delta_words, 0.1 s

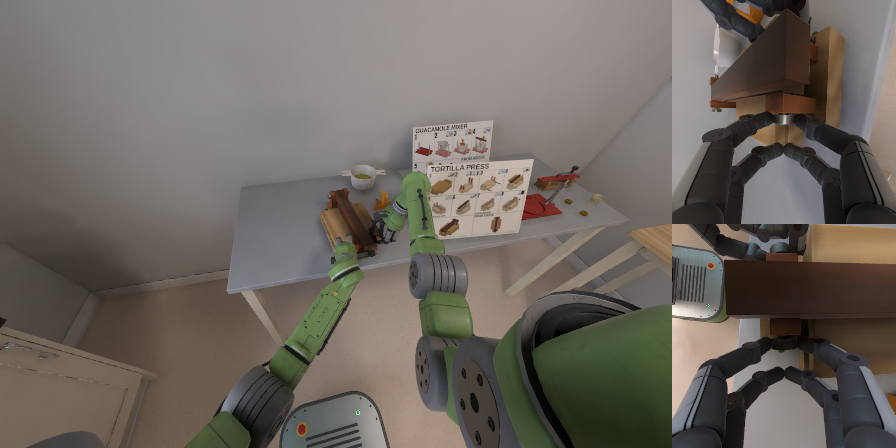R 162 662 535, -32 95 -2, -33 -10 94, 24, tips 18 -19 146, 18 21 147, -18 7 143, -18 -7 143. L 37 662 492, 4 59 81, 21 78 -59, 21, tips 18 18 146, 18 -20 147, -18 -7 142, -18 7 142. Base. Camera 730, 0 74 68, 100 0 0

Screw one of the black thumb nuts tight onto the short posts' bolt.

R down 1 near 1 tipaway 14 tipleft 6 open 4t500497499i500503499m500503499r500497499 L right 1 tipnear 14 tipright 5 open 3t500503500i500498500m500497500r500503500 B500500500
